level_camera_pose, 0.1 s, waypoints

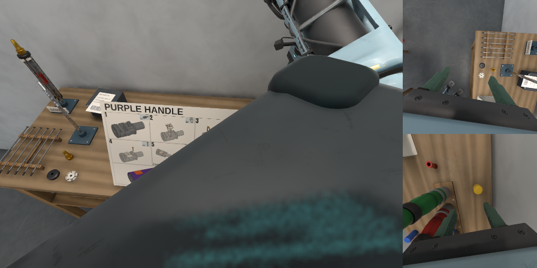R 325 469 578, -4 100 0, -1 0 100, 62. L -566 333 194, -20 98 5, 27 0 96, 90. Base. Head -40 54. Camera 658, 0 81 59, 100 0 0
R581617394496600500499500600062 L358583299480598505527500596090 B500500500 E500500

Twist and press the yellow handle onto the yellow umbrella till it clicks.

R579627399498600500476500597062 L358583299480598506528500596090 B500500501 E504500
